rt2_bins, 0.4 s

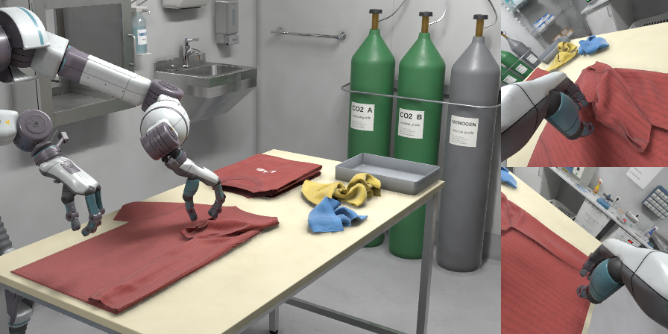R 737 -156 135, 1 0 -100, 99 12 1, 23, tips 21 37 153, 30 80 154, 6 80 154. L 754 272 39, 0 0 -100, -48 -88 0, 40, tips 21 -27 153, 30 -88 155, 6 -88 154. Base. Camera 1993 -1206 764, -56 77 -29, 81 59 0

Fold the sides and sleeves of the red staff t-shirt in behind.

0 128 128 128 128 128 128 206 128 128 128 128 128 128 128 128 128 133 131 123 127 127 128 169 128 128 128 128 128 128 128 128 128 128 128 128
